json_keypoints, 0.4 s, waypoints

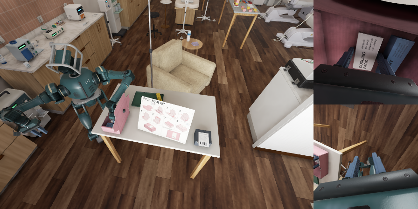R 390 -366 1035, 22 23 -95, -23 -93 -28, 35. L 463 132 870, 1 0 -100, 68 -73 1, 64. Base. Camera 1253 24 1929, -53 36 -76, 57 82 0
{"right": {"points": [363.9, -393.6, 1148.5, 396.7, -340.1, 1042.5, 384.1, -391.8, 1027.1]}, "left": {"points": [461.4, 131.1, 990.1, 491.5, 101.0, 870.4, 434.4, 162.3, 869.9]}, "base": [0.0, 0.0, 0.000]}

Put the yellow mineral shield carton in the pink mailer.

{"right": {"points": [363.9, -393.3, 1148.6, 396.7, -339.9, 1042.6, 384.1, -391.6, 1027.2]}, "left": {"points": [461.5, 131.2, 1020.3, 491.4, 100.9, 900.5, 434.3, 162.1, 900.0]}, "base": [0.0, 0.1, 0.000]}
